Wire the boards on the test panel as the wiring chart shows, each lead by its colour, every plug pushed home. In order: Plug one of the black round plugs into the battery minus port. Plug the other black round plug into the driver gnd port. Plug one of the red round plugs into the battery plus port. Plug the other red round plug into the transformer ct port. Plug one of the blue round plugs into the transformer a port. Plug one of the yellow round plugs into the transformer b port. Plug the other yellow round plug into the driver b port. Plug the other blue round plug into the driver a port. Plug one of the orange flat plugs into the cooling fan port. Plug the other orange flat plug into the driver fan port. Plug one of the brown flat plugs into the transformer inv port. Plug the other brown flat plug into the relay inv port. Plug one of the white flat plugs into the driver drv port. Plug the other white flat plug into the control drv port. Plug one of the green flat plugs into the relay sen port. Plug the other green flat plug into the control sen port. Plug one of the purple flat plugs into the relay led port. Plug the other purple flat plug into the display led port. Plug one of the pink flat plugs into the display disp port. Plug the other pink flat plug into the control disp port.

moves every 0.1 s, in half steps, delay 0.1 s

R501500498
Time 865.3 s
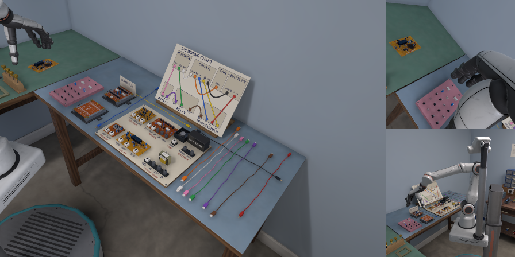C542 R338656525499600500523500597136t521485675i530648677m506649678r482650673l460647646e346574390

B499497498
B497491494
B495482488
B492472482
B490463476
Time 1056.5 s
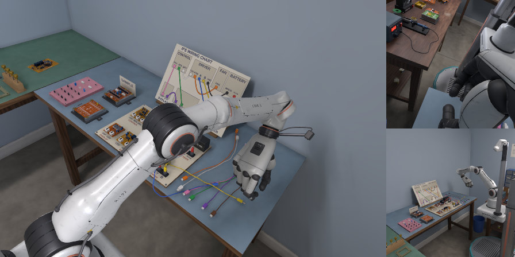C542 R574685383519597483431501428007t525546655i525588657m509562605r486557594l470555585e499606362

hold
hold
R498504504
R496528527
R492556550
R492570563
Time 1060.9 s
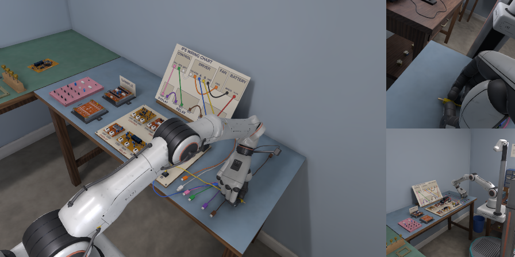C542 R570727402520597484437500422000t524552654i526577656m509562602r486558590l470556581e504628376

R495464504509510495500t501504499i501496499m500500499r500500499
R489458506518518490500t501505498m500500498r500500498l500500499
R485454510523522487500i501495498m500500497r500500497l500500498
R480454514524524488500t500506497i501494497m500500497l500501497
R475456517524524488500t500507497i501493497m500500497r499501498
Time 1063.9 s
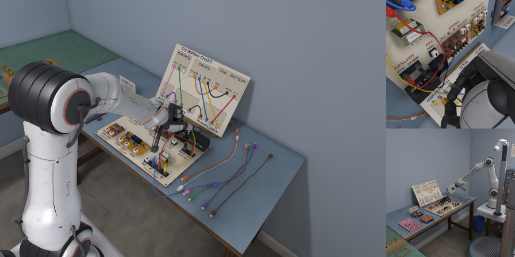C542 R515686459584545532448544573000t523554655i526577657m509563593r486560583l469558575e451574342

R436498557530512499500
R439502555529512497500t505522487i504479486m500500499r500500499l501500499
R440506554529512497500
R442514552529514497500t505523486m500500499r500501499
R447528549529514497500t506524486i505478485
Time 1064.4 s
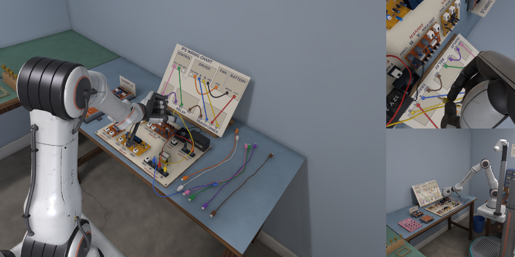C542 R499687474589535530461523589000t523554655i526577657m510563592r486560582l470558574e448578353

R453542543526516497500
R466552531523518497500
R477556519520516496500t506525485i505477484m500501499r500501498l500501499
R488538507513510497500
Rt507526484i506476483m500501498
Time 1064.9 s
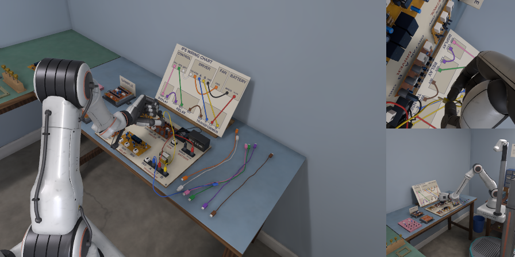C542 R490699483594528522476504597000t523554655i526577657m510564591r486561581l469559573e442590375

R500498497
Rt506523487i505479486m500500498r499501498l500500499
Rt506519490i504483489m500501497r499501497l500501498
Rt505515492i503487492l500501498
R503498497t505513493i503489493m500500499
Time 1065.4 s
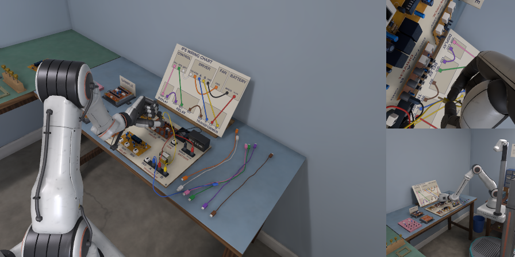C542 R490699483594527522477503597000t523554655i526577657m510565587r485562578l468560571e441592377

Ri502489493m500499501r500501500l501499500
hold
Rm500500501r500500501l501499501
hold
hold
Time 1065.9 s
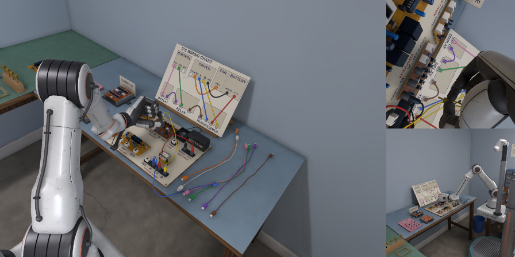C542 R490699483594527522477503597000t526553655i526577657m510564588r486562579l468559571e441591377

R500518497501500502500
R497538497504500502500
R497544497t502514493i503488493m500500501
R499534498503498500500
R499526498t502517491i503485491
R500522497t501513493i500488493
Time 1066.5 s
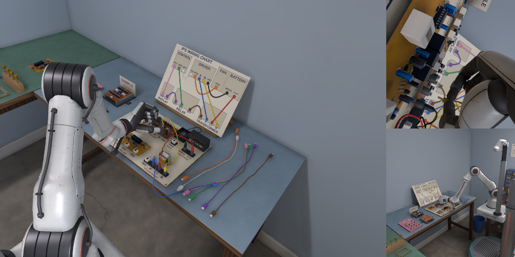C542 R490708483594527522476501597000t526554655i528577657m510564589r486562579l469559572e441596383

R500518497i500488493
R500514497
hold
hold
Rt502516492i503486492
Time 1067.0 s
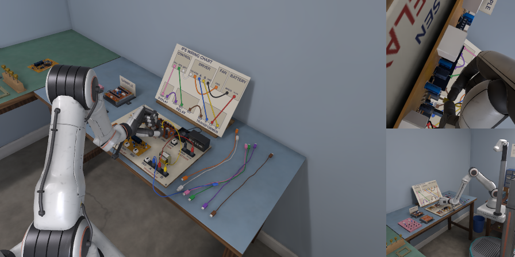C542 R489712483593527523476500597000t525553655i526577657m510564589r486562579l469559572e441599386

Rt502514493i503487493
Rt502517491i503485491
Rt503519489i503482489
R500502497t503522487i503480486
R500506497t504524486i504477485
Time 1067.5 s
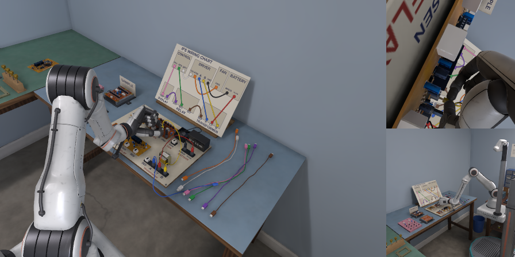C542 R490712483593527523476500597000t525554655i527577657m510564589r486562579l469559572e441599386

R500510497t505526484i506476483
R500512497
R499514496
R501516494500500500500
R502518496
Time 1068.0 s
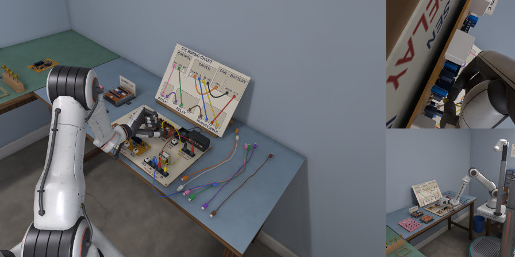C542 R489713483593527523476500597000t525554655i526577657m510564589r486562579l469559572e441600387

R502518496t504526484i506475482
hold
hold
R502506496t503519490i504482489
R502502496t501506497i501494497
R502500496t500499500i500501500
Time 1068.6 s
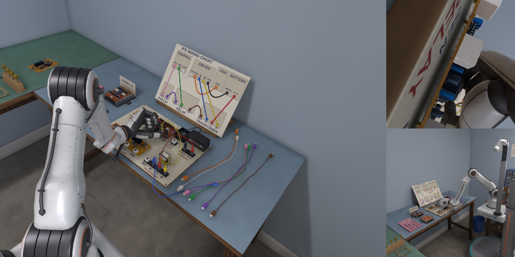C542 R489715483593528523476500597000t524554655i526577657m510564589r486562579l469559572e441601387

Rt500498500
Rt500498500i500502500
R500498497t500497500i500502500
R491490495t500494500i499508500m500499503r500499502l500499502
R481480492t500494500i499510499m500498509r500498506l500499504
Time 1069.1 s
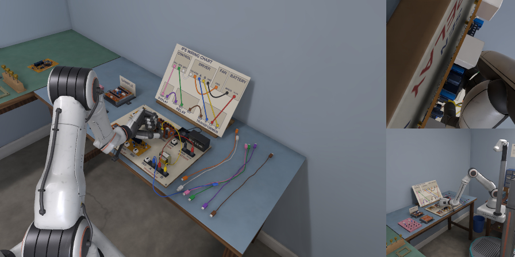C542 R489715483593528523476500597000t524551655i526580657m510564589r486562579l468559572e441601387

R475468492t500497500i499507499m499497511r500495507l501497508
R475460492t500499500i500501500m499499510r500497508l501498505
R474452493m499500507r500500506
R472448491m500500503r500500506l501500502
R485464494m500500503r500500503
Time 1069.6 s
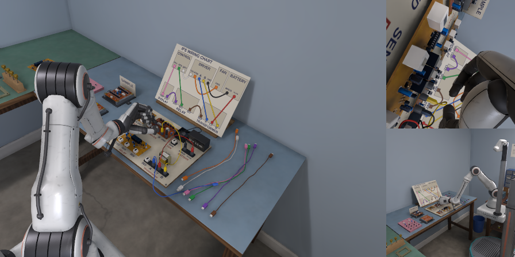C542 R482704481593527523476500597007t524546655i525588657m509562603r486558590l469556579e437594379

Rr500500503l501500502
R502498499r500500502l500500502
R500498497l500500502
R502496496503502500500l500500503
R510486490511512504500
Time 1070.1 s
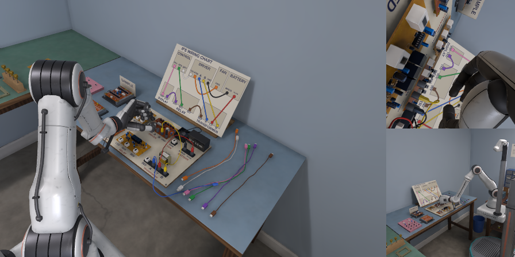C542 R481702480593527523476500597007t524546655i525587657m509561605r486557594l469556582e437593378

R519474482521522506500l501499502
R524466478526526507500
R525466477526526507500
R525468477525528505500
R524470478525528505500
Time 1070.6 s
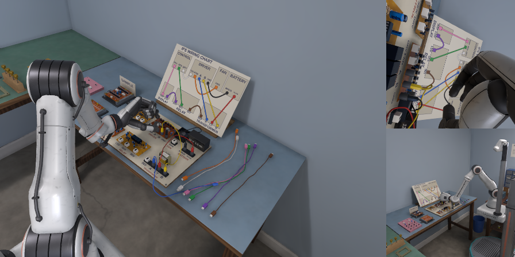C542 R486695475595530510497479598007t524546655i525587657m509561605r486557594l470555585e436592378

R525472477525528505500
R529474476525528505500
R530476473525528505500
R530478473525526505500
R530482473525526505500
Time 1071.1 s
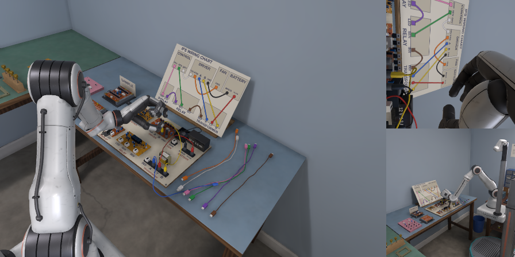C542 R494689468593537493523458588007t524546655i525587657m509561605r486557594l470555585e436593379

R533486471523528507500
R533488471523528507500
R533490471525528505500
R531492472524526504500
R533494471525526505500
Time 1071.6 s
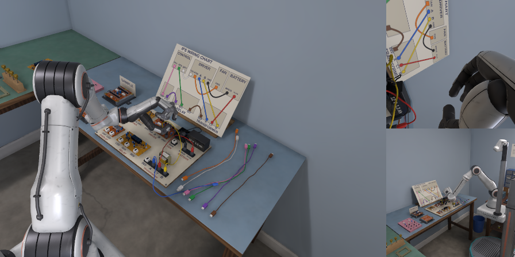C542 R502686460587546480547441566007t524546655i525587657m509561605r486557594l470555585e437594380

R534496469525526505500
R534498469523528507500
R533498471523528507500
R533498471523528507500
R533498471523526507500
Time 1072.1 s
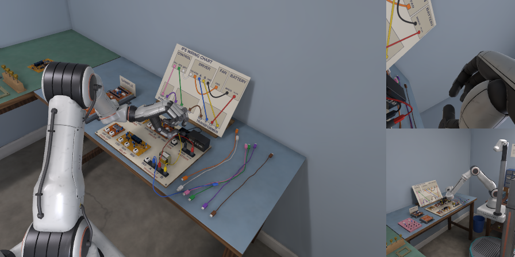C542 R510687452577557471564433537007t524546655i525587657m509561605r486557594l470555585e441595382

R536498468525526505500
R534498469525526505500
R532500469523526507500
R532500469523526507500
R533504471523526507500
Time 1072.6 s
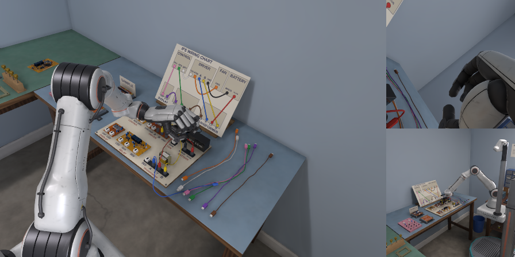C542 R520688443564570468574433501007t524546655i525587657m509561605r486557594l470555585e447595381

R534508469525528508500
R533510471525526508500
R533512471525526505500
R529514472525528505500
R527520473525526508500
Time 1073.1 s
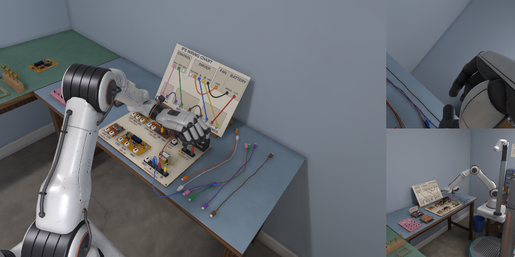C542 R527692437553580472574440469007t524546655i525587657m509561605r486557594l470555585e452595381

R528520474525526508500
R528522474525526508500
R527524476523526507500
R525526474523526507500
R524528475525526508500
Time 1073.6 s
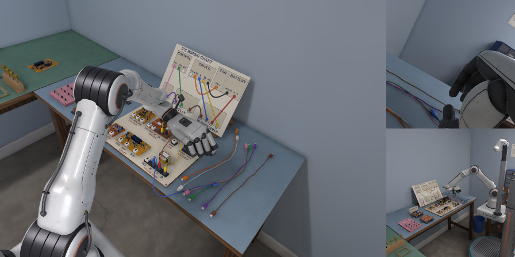C542 R534700431540590481565458437007t524546655i525587657m509561605r486557594l470555585e460596380

R522528477526526507500
R524528478526526507500
R524528478525526508500
R522528477525526508500
R521528478525526508500
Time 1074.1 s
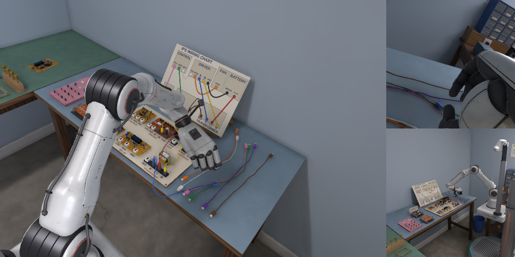C542 R540708426531595493550477416007t524546655i525587657m509561605r486557594l470555585e466596378

R519530479525526508500
R517532483525526508500
R511532486523522507500
R507520492517514505500
R502504496
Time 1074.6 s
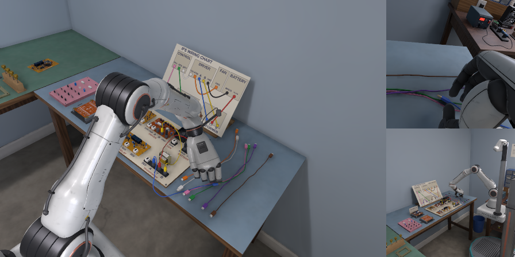C542 R544717423525596508529500404007t524546655i525587657m509561605r486557594l470555585e472596375

hold
hold
R507514484498506501500
R514530470497512500500
R514536473497512500500
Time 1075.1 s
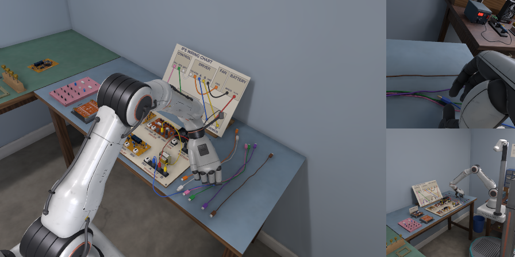C542 R545719421525597507525501403007t524546655i525587657m509561605r486557594l470555585e473597375

R507530484
R501526492500502500500
R499522496
R499510498
hold
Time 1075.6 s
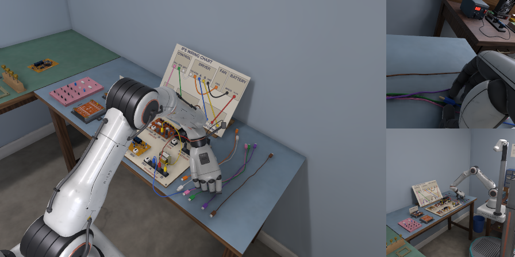C542 R546727418525597505521500402007t524546655i525587657m509561605r486557594l470555585e477601377

hold
hold
Rt500505500i500494500
hold
Ri500494500
Rt500503500i501494499
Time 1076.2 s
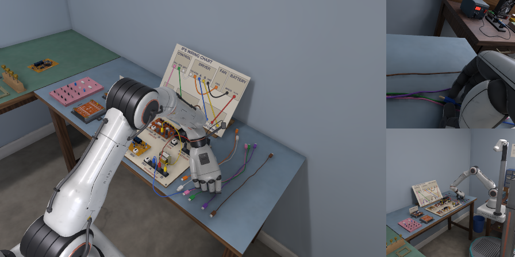C542 R546727418525597505521500402000t524550655i525583657m509561605r486557594l470555585e477601377

Rt500503500i501494499
Rt500503500i501494500
Rt501509496i501490495m500500499r500500498l500500498
Rt503519490i504481488m500500496r500500496l501500496
R500500497t503522488i504479486m500500495r500500496
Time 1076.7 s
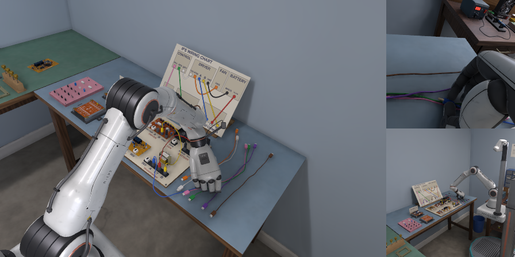C542 R546727418525597506521500402000t524553655i526577657m509561604r486557593l470555584e477601377

Rt503519490i504482489m500500495r500500496l501501496
Rt502520490i504481489m500500495r500500496l501501496
Ri503481488m500500496r500500496
Rt502521489i504480488m500500496r500501496l500501497
Rt503521488i504480487m500501496r500501496l500501497
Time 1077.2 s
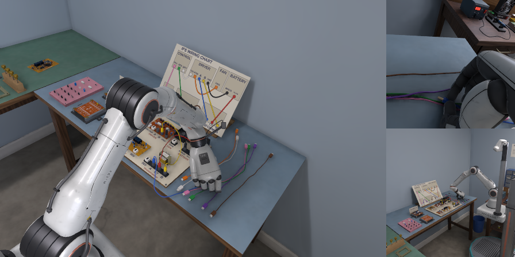C542 R546727418525597506521500402000t525554654i527577657m509561596r486557586l470556578e477601377

hold
Rt503522488i504479486m500501497r499502498l500501498
hold
Rt504523487i505478485m500501498r499502498l500501499
hold
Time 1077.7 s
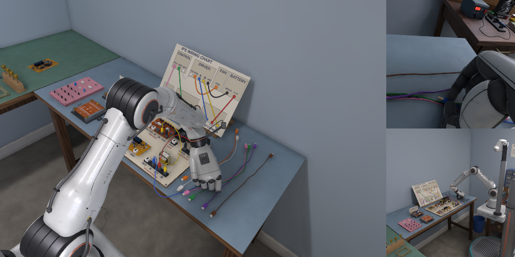C542 R546727418525597506521500402000t524554654i526577657m509563591r486560581l469559574e477601377

Rt504524486i505477484r500502498l500501499
hold
R502496499t504525485i505476483m500500499
R502488499
R500480497
R499474498
R499470498
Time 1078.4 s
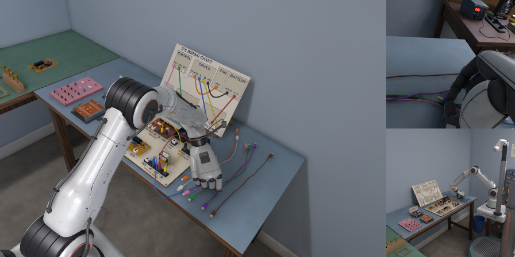C542 R546724418525597506521500402000t525554654i527577657m509564590r486561580l469559573e476599376

R499468498
R500464497498500501500
R500454497
R500462497
hold
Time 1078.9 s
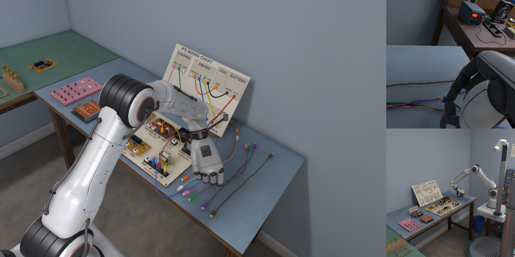C542 R546714418524597505521500402000t525554654i527577657m509564590r486561580l469559573e474595373

R499498498
hold
hold
R492486506496486498500
R483474517490470498500
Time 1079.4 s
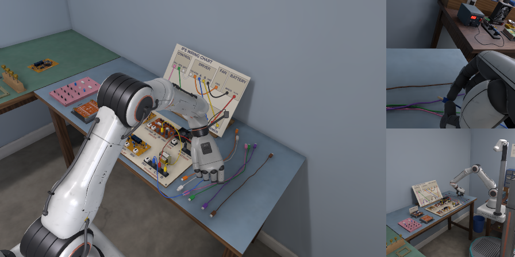C542 R546713418525597505521500402000t525554654i527577657m509564590r486561580l469559573e474595373

R478466520489464496500
R478468520489464496500
R478470520489466499500
R478468520487466497500
R480468519486464496500
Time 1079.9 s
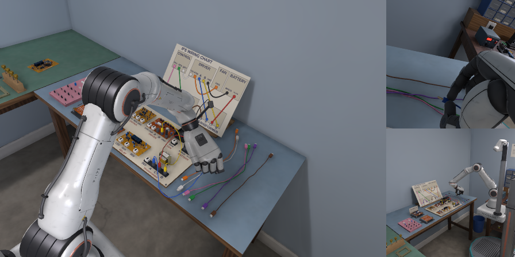C542 R541706423525597503550490414000t525554654i527577657m509564590r486561580l469559573e467590370

R480468519487466497500
R478468520489466496500
R478468520488466494500
R478472520485466494500
R476474522485468494500
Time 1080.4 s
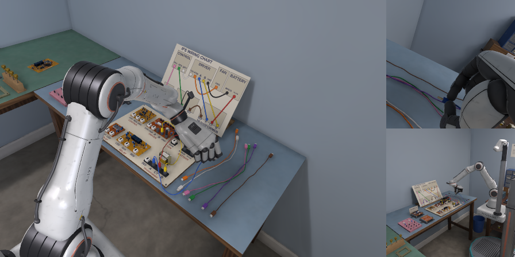C542 R535697429528596500575478437000t525554654i527577657m509564590r486561580l469559573e460586366

R475474523485468494500
R475476523485466494500
R473478524485466494500
R472484526485468494500
R471486528484468493500
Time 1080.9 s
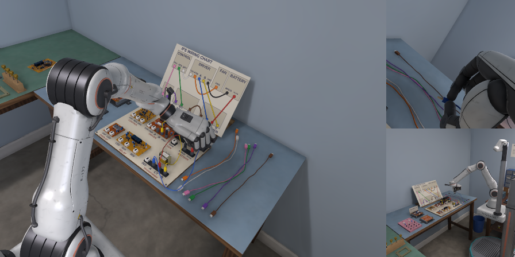C542 R529691436534594495589466468000t525554654i527577657m509564590r486561580l469559573e454583363

R473488527484468493500
R472490526484470493500
R470492527481470492500
R471496528481470492500
R471498528481470492500
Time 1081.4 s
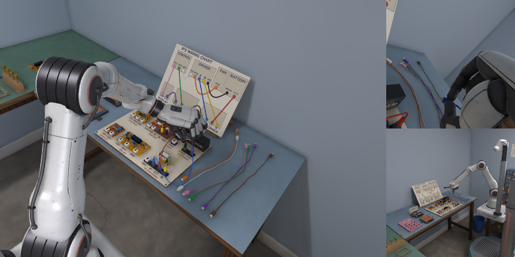C542 R522688444543590490590457502000t525554654i527577657m509564590r486561580l469559573e450582363

R470500527482470491500
R470498527482470491500
R471498528481470490500
R471498528481472490500
R470500530481472490500
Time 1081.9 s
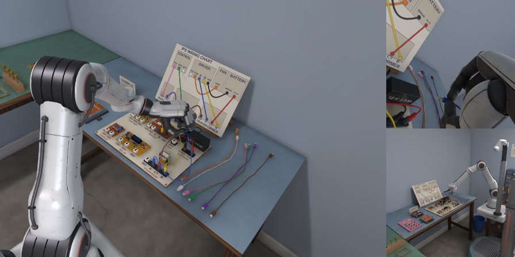C542 R514687452554583488581453535000t525554654i527577657m509564590r486561580l469559573e447583364

R470498530480472488500
R469498528480472488500
R469500528481470487500t505526485i505475483r500500499l500500499
R470500530481470487500
R470500530481472487500
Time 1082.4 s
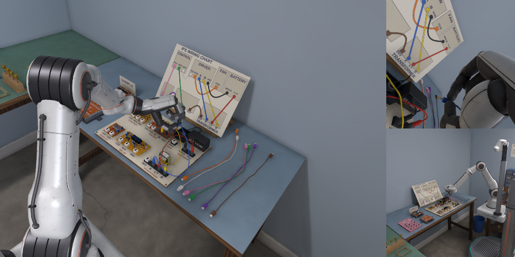C542 R506687462568572488559455566000t524554655i527577657m509564590r486561580l469560573e443584367

R468498531480474485500
R469498528482474484500
R467500529482472484500
R469502528482472484500
R468504531482474484500
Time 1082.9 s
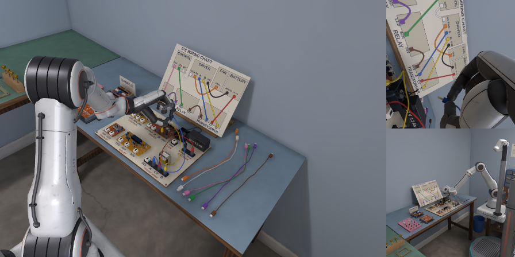C542 R498687471580560494534463586000t524554655i526577657m509563590r486561580l468559572e440586369

R468506531481474482500
R470508530482474481500
R469512528482474481500
R472518526481476482500
R473524524479476481500
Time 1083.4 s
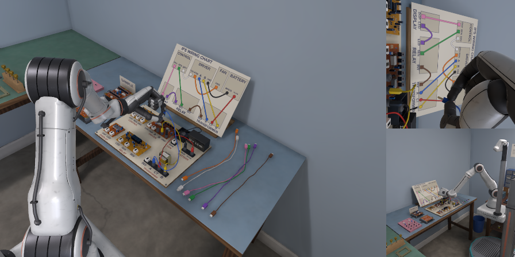C542 R490688480589546504509475596000t524554655i526577657m509563590r486561580l468559572e439588373

R478528520479476481500
R480532516479478481500
R486538511478480479500
R492540506478480482500
R497524500487486490500
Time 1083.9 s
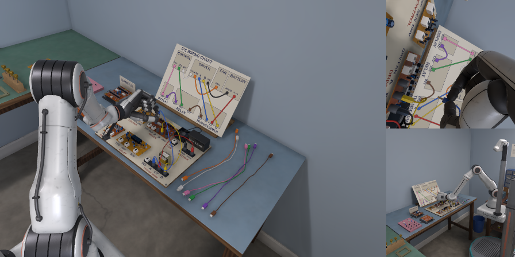C542 R484697487595528516484499599000t524554655i526577657m509563590r486561580l468559572e437594380

R500506497
hold
hold
R500496497
hold
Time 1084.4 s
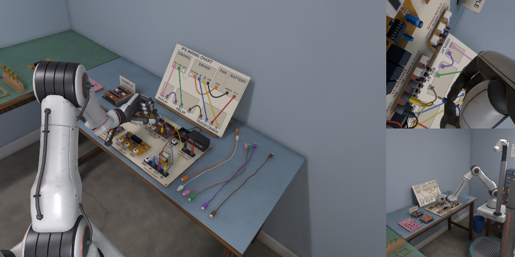C542 R484699487595527519480503598000t524554655i526577657m509563590r486561580l468559572e437594380

R500496497
R500496497
hold
hold
R500518497504500502500
R503538497507500502500
